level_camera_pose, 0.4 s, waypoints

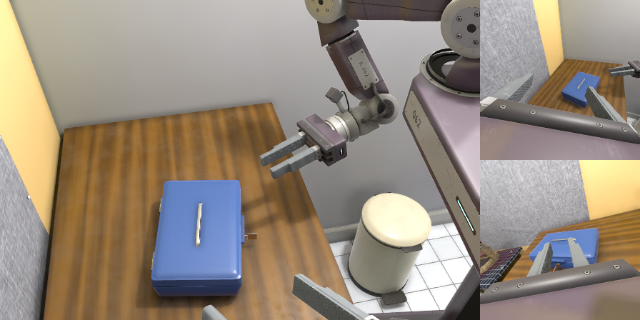R 61 662 656, -88 19 -45, -43 11 90, 34. L 20 448 239, -59 34 74, 81 33 49, 110. Camera 818, 0 70 71, 100 0 0
R515665414412519455457511590034 L505612310441534574581533549110

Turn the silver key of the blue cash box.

R520691400415537461458500591034
